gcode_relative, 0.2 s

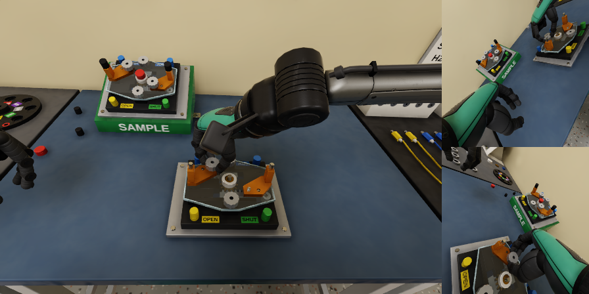R 441 -100 80, 2 1 -100, 88 47 3, 18, tips 14 31 124, 24 64 125, 6 63 124, -10 40 61, -21 40 55. L 428 205 109, 0 0 -100, -77 64 0, 21, tips 15 -28 125, 24 -65 126, 6 -64 126, -10 -40 66, -22 -39 60. Base. Head -16 32. Camera 176 -24 379, 69 -23 -69, -26 -96 6

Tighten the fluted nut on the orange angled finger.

T1 G91 G1 X-0.1 Y0.9 Z0.0 A0.2 B0.5 C-22.8 S3.1
T1 M100 (thumb) -0.1 -5.4 2.3
T1 M100 (index) 0.4 5.1 2.0
T1 M100 (middle) 0.5 3.6 2.0
T1 M100 (ring) 0.1 0.0 -1.8
T1 M100 (little) -0.4 -0.2 -1.6
T2 G91 G1 X0.0 Y0.0 Z0.0 A0.0 B0.0 C0.0 S21.4
